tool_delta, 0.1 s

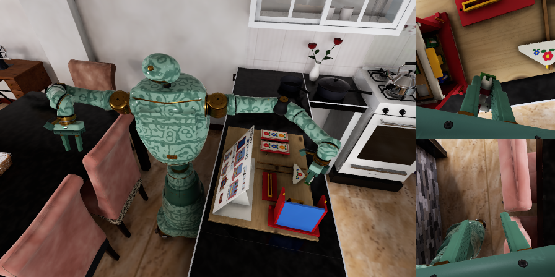R -594 706 706, -2 94 -33, -100 0 6, 46. L 482 890 676, -14 99 -4, 62 12 77, 16. Base. Camera 1071, 0 68 74, 100 1 0

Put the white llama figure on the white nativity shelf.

R500500500500500500500 L476444486499497479491 B500500500
